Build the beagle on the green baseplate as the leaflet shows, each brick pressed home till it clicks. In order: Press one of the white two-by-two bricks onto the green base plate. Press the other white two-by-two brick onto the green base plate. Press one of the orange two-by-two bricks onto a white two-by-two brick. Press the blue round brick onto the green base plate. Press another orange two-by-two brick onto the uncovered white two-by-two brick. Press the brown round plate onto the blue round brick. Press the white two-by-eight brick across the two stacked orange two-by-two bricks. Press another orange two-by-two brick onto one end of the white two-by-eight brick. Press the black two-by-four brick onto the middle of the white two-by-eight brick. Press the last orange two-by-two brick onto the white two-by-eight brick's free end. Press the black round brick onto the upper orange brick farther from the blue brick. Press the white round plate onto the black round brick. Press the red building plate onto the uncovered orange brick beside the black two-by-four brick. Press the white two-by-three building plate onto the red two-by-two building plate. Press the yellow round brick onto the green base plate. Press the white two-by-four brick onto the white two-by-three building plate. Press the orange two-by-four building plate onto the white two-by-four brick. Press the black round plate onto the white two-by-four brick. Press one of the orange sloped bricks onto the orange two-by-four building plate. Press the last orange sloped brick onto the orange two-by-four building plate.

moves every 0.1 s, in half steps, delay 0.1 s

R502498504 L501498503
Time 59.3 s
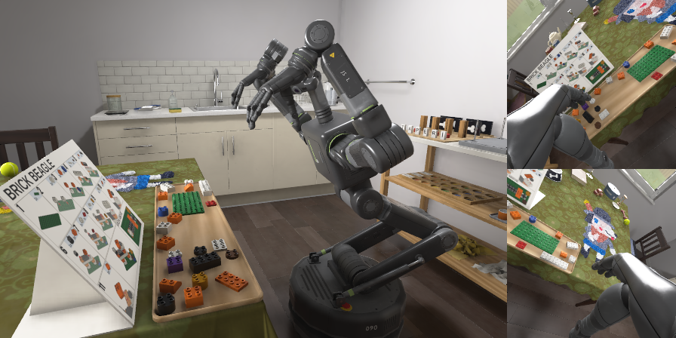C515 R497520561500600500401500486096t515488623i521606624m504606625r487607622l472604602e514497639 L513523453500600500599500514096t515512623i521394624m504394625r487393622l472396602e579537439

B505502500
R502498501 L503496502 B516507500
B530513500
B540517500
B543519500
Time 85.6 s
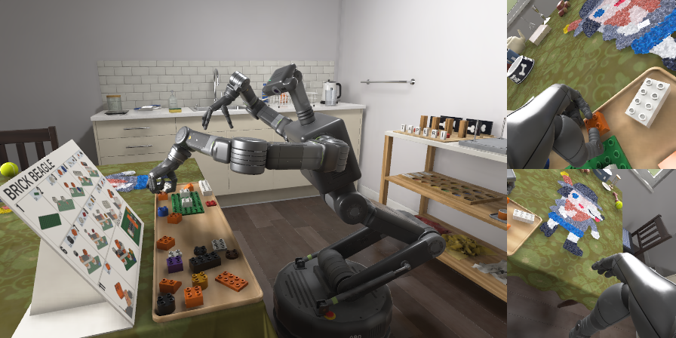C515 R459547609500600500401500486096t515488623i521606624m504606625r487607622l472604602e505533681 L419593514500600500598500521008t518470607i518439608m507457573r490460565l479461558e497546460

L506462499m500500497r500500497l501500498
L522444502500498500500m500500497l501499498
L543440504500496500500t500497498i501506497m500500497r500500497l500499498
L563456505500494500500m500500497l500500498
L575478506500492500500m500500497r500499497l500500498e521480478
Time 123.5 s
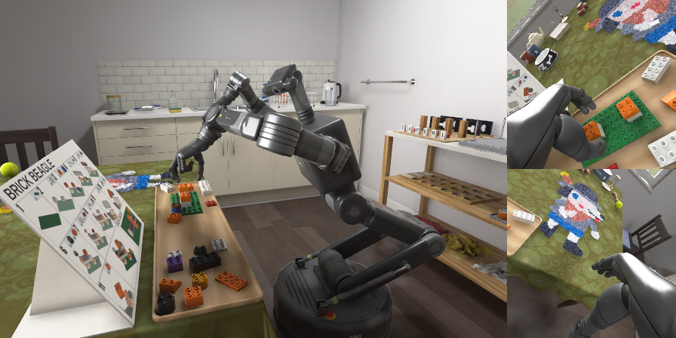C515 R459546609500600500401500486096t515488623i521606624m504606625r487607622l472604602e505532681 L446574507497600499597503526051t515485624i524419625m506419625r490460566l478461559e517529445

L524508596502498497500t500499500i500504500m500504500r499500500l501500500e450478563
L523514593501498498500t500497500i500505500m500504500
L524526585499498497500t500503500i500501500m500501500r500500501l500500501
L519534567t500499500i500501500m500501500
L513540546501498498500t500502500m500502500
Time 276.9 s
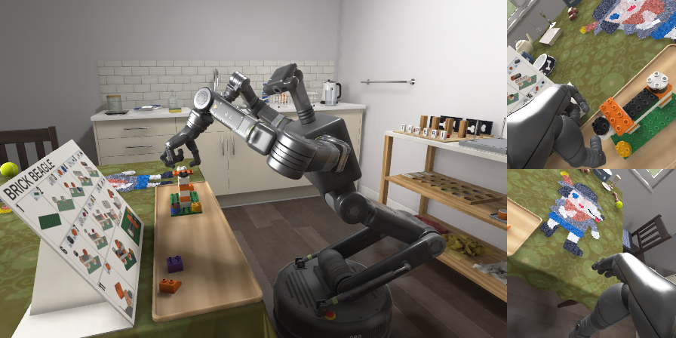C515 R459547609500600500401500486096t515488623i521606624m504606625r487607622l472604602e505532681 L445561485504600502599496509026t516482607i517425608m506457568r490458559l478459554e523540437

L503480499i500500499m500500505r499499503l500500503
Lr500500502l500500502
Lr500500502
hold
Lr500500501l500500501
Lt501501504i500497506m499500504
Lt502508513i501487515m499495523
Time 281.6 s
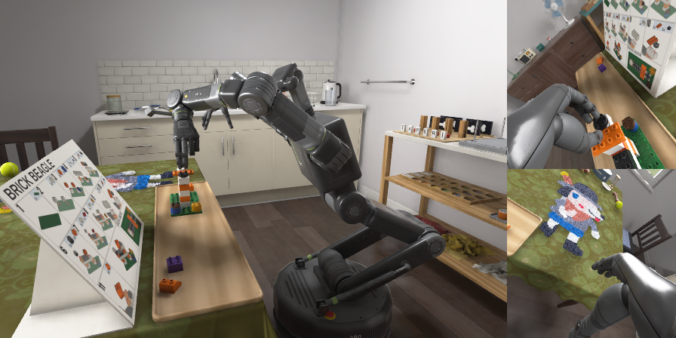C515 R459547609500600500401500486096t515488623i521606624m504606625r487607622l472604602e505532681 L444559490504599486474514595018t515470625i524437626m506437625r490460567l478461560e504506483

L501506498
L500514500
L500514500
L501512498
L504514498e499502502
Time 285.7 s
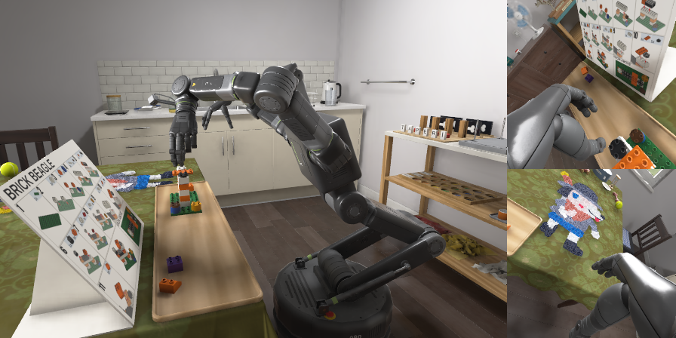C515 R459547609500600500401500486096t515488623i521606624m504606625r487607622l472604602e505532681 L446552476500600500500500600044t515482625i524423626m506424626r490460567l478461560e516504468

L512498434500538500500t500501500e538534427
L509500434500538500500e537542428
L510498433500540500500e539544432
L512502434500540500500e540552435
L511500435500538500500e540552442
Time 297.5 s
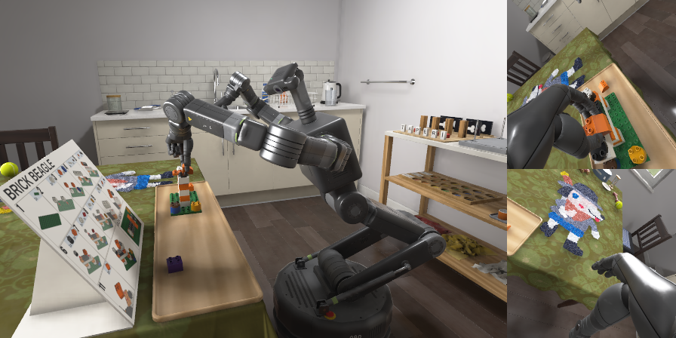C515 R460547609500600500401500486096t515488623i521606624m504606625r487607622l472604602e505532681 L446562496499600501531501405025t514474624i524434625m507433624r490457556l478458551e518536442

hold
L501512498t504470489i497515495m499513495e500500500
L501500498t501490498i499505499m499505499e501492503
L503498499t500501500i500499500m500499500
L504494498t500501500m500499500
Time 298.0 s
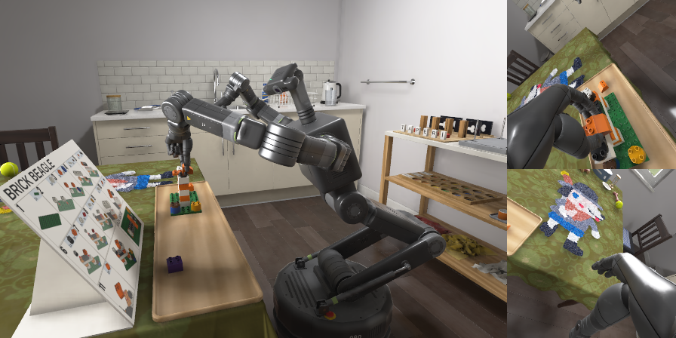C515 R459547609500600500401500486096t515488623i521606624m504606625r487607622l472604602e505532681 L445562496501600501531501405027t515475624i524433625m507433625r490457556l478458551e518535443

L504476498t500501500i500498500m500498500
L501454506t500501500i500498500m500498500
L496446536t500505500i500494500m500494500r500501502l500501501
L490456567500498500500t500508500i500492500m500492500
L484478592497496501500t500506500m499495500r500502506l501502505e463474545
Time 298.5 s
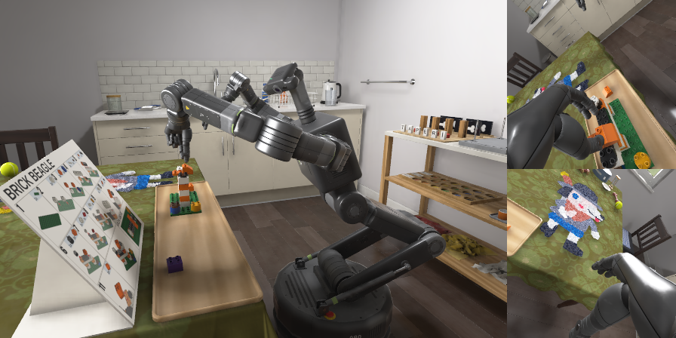C515 R460546609500600500401500486096t515488623i521606624m504606625r487607622l472604602e505532681 L445554500501600501531501405036t514479624i524428625m507427625r490458557l478459551e516532445

L484502599499494502500r500501504l501501504e466480542
L484522599t501501500m499500501e464492541
L484534595500496500500r500500502l501501503e464498541
L485554586500496500500r500500502e464510537
L488570573501496503500r500500502l501501503e467520529
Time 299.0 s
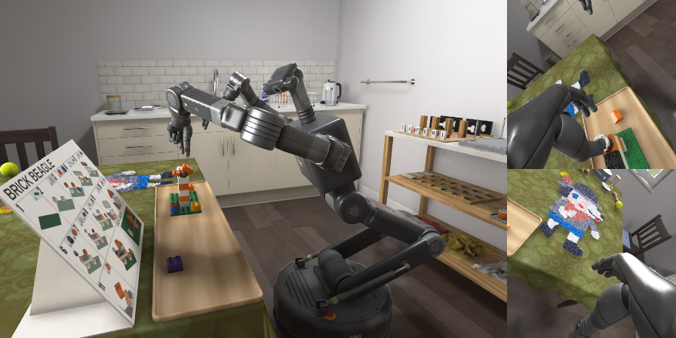C515 R459546609500600500401500486096t515488623i521606624m504606625r487607622l472604602e505532681 L440558526501600500535500406045t515483624i524424625m506424626r490459562l479461557e506527456

L491586554r500500502l500500502e472532518
L494588539502498501500r500500502e479532510
L499584521r500500502
L501576510
L501552503
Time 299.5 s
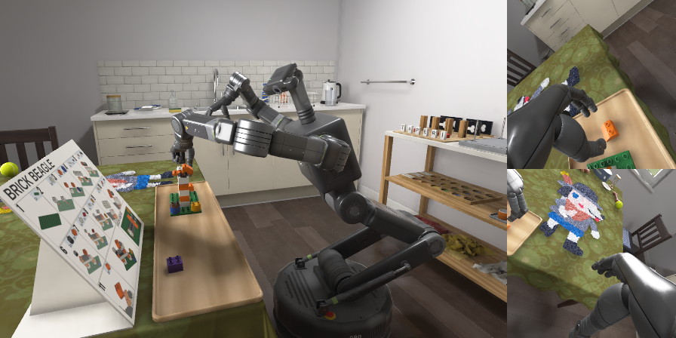C515 R459547609500600500401500486096t515488623i521606624m504606625r487607622l472604602e505532681 L438580537500600500537500407045t515484624i524423625m506424626r490459565l479461559e500534461

L503534499
L501516498
hold
L501498498
hold
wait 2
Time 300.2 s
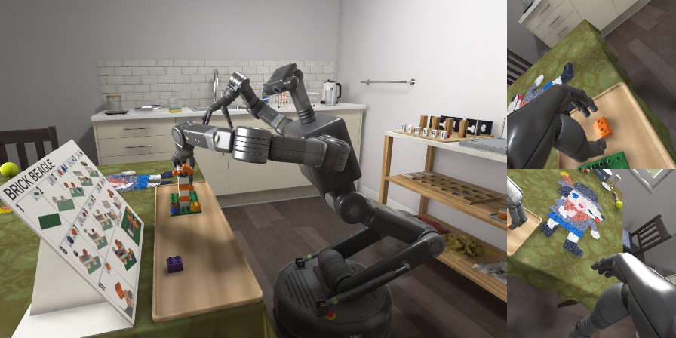C515 R459547609500600500401500486096t515488623i521606624m504606625r487607622l472604602e505532681 L437587538500600500537500407045t515484624i524423625m506424626r490459566l479461559e499538460

L501512498
L502524497500498500500
L502526497
L502518497
L503508499
hold
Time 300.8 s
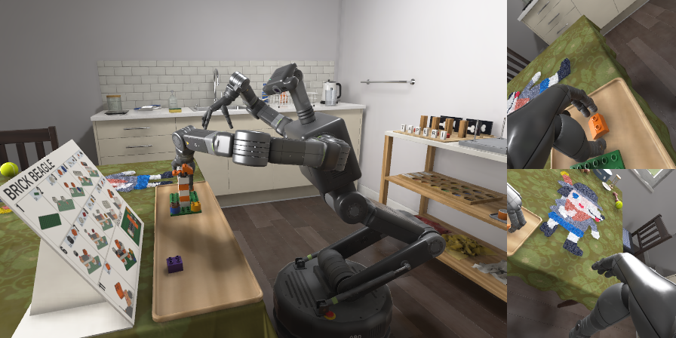C515 R459547609500600500401500486096t515488623i521606624m504606625r487607622l472604602e505532681 L437591537500600500538500407045t515484624i524423625m506424626r490459566l479461559e499541459

hold
Lt500497500i500503500m500503500
Lt500495500i500505500m500506500
Li500505500
Lt500496500i500505500m500506500
Lt500497500i500505500m500506500
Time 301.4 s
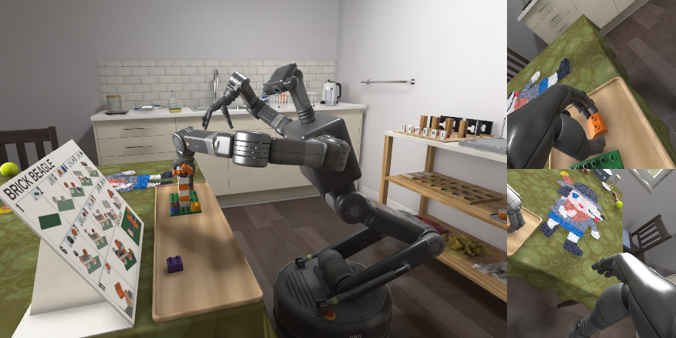C515 R459547609500600500401500486096t515488623i521606624m504606625r487607622l472604602e505532681 L437592537500600500538500407037t515480624i524428625m506429626r490459566l479461559e499541459

Lt500497500i500505500m500506500
Lt500497500i500505500m500506500
Lt500501500i500505500m500501499
Lt500497500i499502500m500502499
Lt501488498i499504499m500505498r500500499l500499499
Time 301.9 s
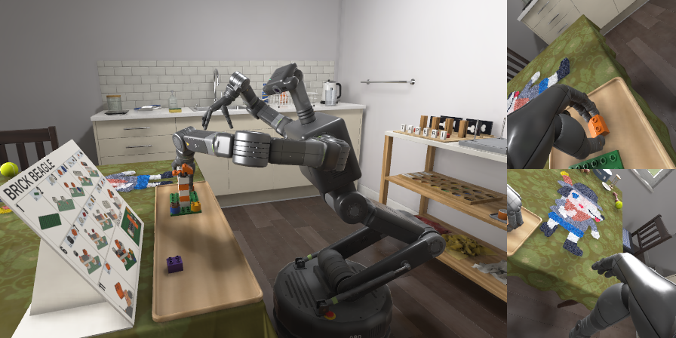C515 R459547609500600500401500486096t515488623i521606624m504606625r487607622l472604602e505532681 L437592537500600500538500407029t515479624i524434626m506435626r490459566l479461559e499541459

Lt501480496i499507498m500509497r500500497l501500497
Lt502479494i499509497m500510496
L503496499t501478494i499511497m500511496r500500497l501499497
L503476499i498511497m499512496r500500497l501499497e502482504
L501452498m499512496
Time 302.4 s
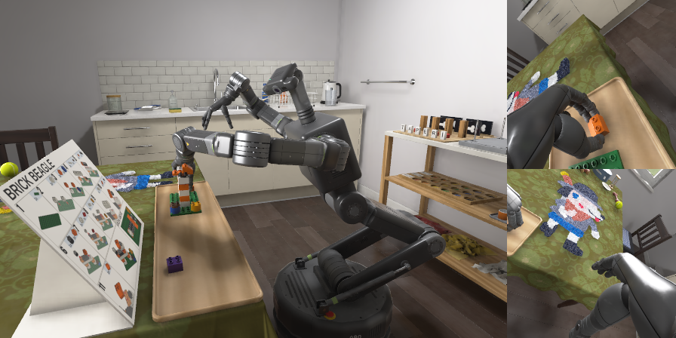C515 R459547609500600500401500486096t515488623i521606624m504606625r487607622l472604602e505532681 L437592537500600500538500407026t515476624i524435626m506435625r490459563l479461556e499541459

L502422494r500500497l500500498
L502408489
L501400479500502500500r500499497l500500498e511462505
L503400469
L503404454500504500500
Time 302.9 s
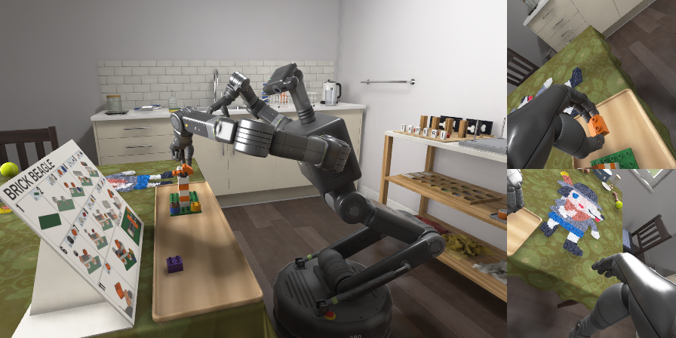C515 R459547609500600500401500486096t515488623i521606624m504606625r487607622l472604602e505532681 L437573535500600500537500407026t515476624i523435626m506436626r490459559l479460553e501532460

L505416441500504500500r500499498l500499499
L502428427500506500500
L502440416500506500500e519488486
L503458407498506499500e521490483
L505472401498508499500
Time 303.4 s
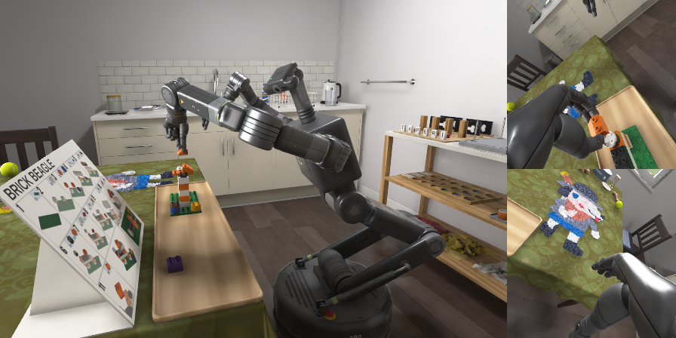C515 R459547609500600500401500486096t515488623i521606624m504606625r487607622l472604602e505532681 L438552519500600501533501406026t515476624i523435626m506436626r490458556l479459551e506527457

L506488399500508500500
L503510407500508500500
L502530435
L503548466e509524479
L502546489e507520485
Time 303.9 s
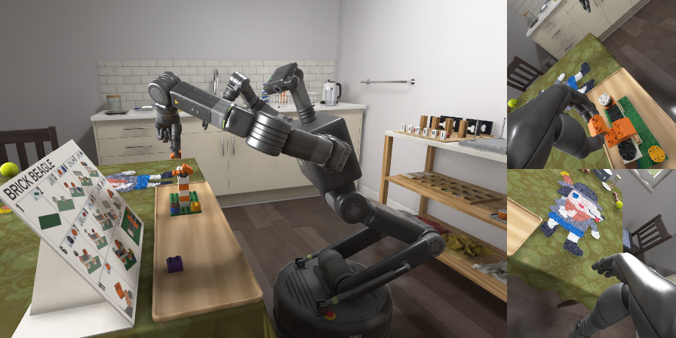C515 R459547609500600500401500486096t515488623i521606624m504606625r487607622l472604602e505532681 L438552495500600501527501404026t515476624i523435626m506436626r490458556l479459551e510530450

L503532499e503512492
L503516502
hold
hold
hold
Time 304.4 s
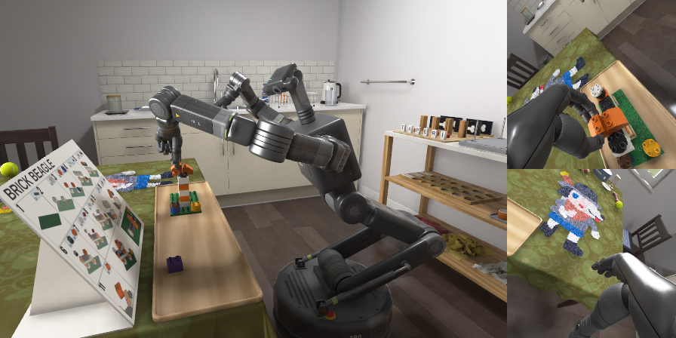C515 R459547609500600500401500486096t515488623i521606624m504606625r487607622l472604602e505532681 L438559494500600500527500404026t515476624i523435626m506436626r490458556l479459551e512533448

L504498500501506503500
L508500503501510503500
hold
L504500500500504500500
L503502502
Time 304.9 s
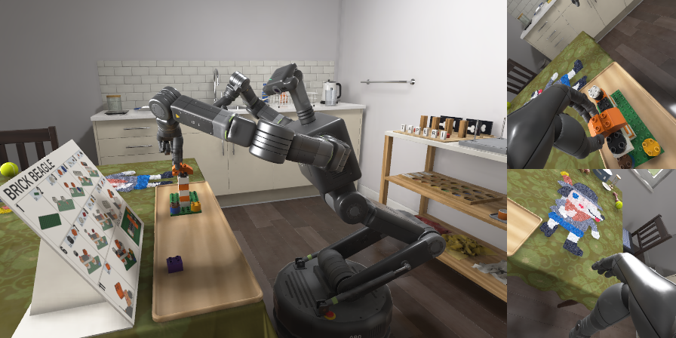C515 R459547609500600500401500486096t515488623i521606624m504606625r487607622l472604602e505532681 L439560494499600500523501403026t515476624i523435626m506436626r490458556l479459551e512534447

L503504502
L502502501
L500500500
L499500497
L500500496
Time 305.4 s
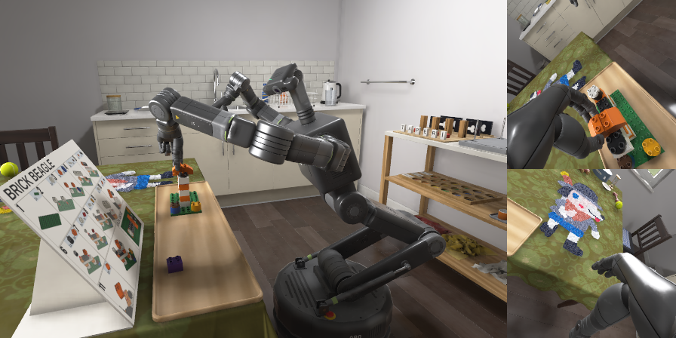C515 R459547609500600500401500486096t515488623i521606624m504606625r487607622l472604602e505532681 L439561494499600500522501402026t515476624i523435626m506436626r490458556l479459551e512534447

L503500495
L506500499
L504504500
L503506502
L502508501
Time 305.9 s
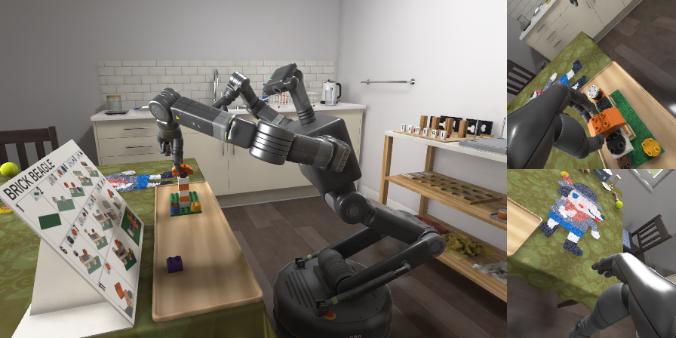C515 R459547609500600500401500486096t515488623i521606624m504606625r487607622l472604602e505532681 L439561494499600501522501402026t515476624i523435626m506436626r490458556l479459551e512535447

hold
L502506501
hold
Lt502474492i499512496m500512495r499499500l500499500
L502512501t504463485i498518493m499518492
L502518501500500500500t504461484i498519493m499519492
L502522501t504460484
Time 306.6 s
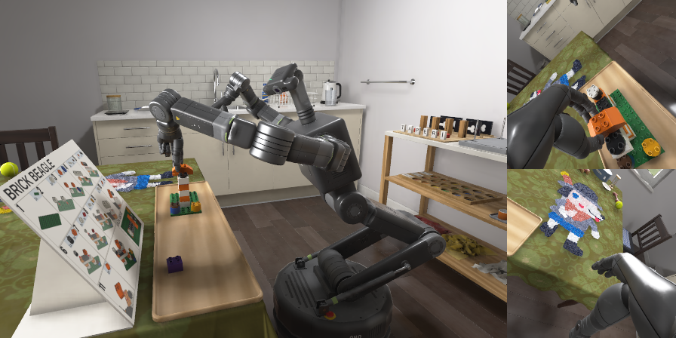C515 R459547609500600500401500486096t515488623i521606624m504606625r487607622l472604602e505532681 L439562494498600500522501402025t515476624i524436625m505436625r490457556l478458551e512535447

L503524499
L503526499m500519491
hold
hold
hold
L502512501t503469490i497514495m501514494
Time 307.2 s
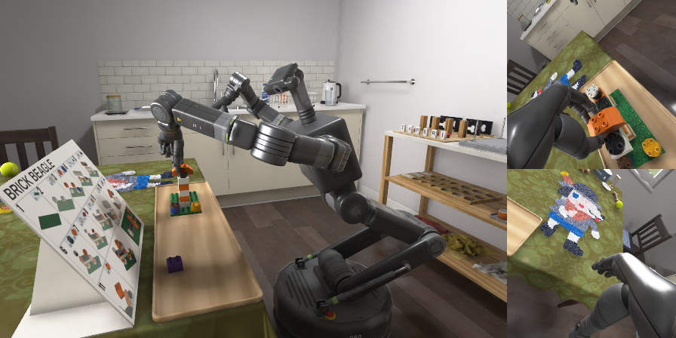C515 R459547609500600500401500486096t515488623i521606624m504606625r487607622l472604602e505532681 L439562494497600500522501403025t515477624i524436625m504437625r490457556l478458551e512536447

L502500501t501489498i499505499m500505498
L503498499t500501500i500499500m499500500
L503494499t500501500i501499500m499499500
L504474500t500501500i501498500m500498500
L506448499502498501500t500501500i500498500m500498500e501476510
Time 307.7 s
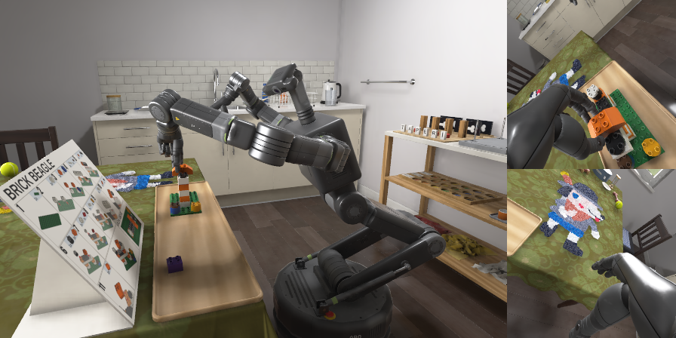C515 R459547609500600500401500486096t515488623i521606624m504606625r487607622l472604602e505532681 L439561494499600500522500402030t515479625i524434625m504435625r490457556l478458551e512535447

L519424493500492500500t500504500i500494500m500494500r500501501l500501501e509462508
L534416484500484500500i499491500m501491500r500500503l500500503e525462495
L556428472500476500500t500503500r500500504l501502505e549472472
L570450462500468500500t501500500r500501503l500501503e570486455
L577468459501464498500t500499500m501498500r501503504l501502504
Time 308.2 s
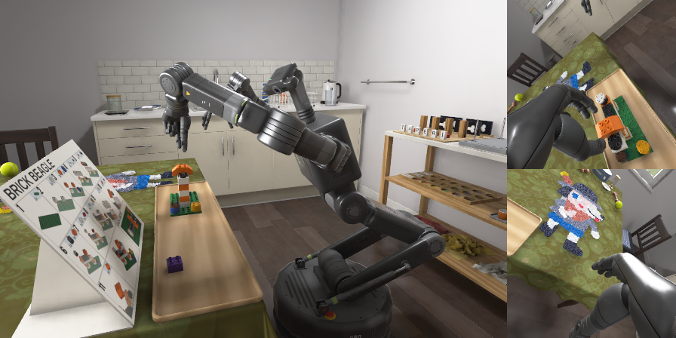C515 R459547609500600500401500486096t515488623i521606624m504606625r487607622l472604602e505532681 L448543490499600500535501406042t515483625i524425625m505426625r490457560l478460555e518528445

L575480461501464498500r500502505l501501504
L575488461499464497500r500501505l501501503
L573492461499464497500r500500502l500500502
L565496466500468500500r500500501l500500501
L556498472500474500500r500500501
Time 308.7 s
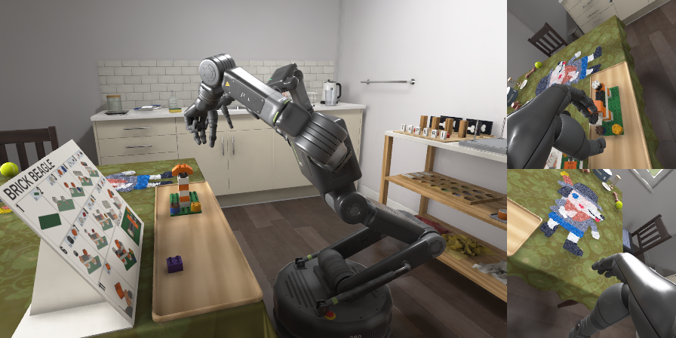C515 R459547609500600500401500486096t515488623i521606624m504606625r487607622l472604602e505532681 L467539479499600500564500423042t515482625i524425625m506425625r490460565l479461559e539530433

L539498480501482498500
L525498487499488497500
L513498494498494499500
hold
hold
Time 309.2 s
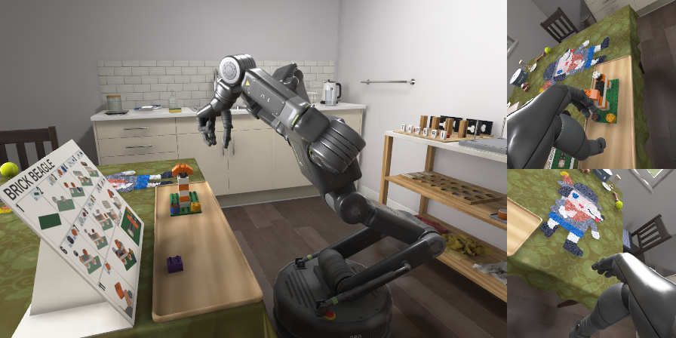C515 R459547609500600500401500486096t515488623i521606624m504606625r487607622l472604602e505532681 L475539475500600500574500432042t515482625i524425625m506425625r490460566l479461560e548534429

hold
hold
hold
hold
hold
